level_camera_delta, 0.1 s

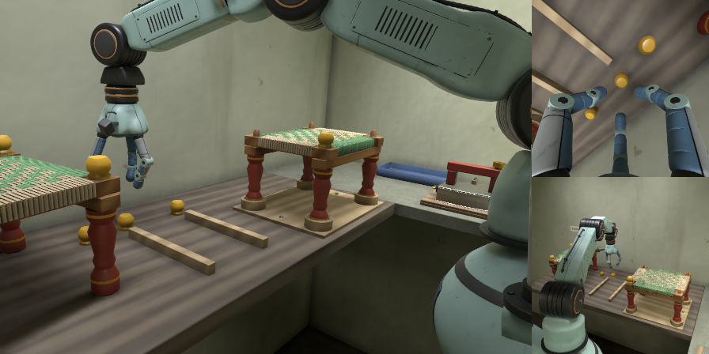R -267 217 764, 0 100 0, -88 0 48, 46, tips 0 -31 146, 27 15 146, -27 16 146. Base. Camera 322, 1 25 97, 100 -5 0

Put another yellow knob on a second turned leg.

R500510500500500500499t500500500i500500500m500500500
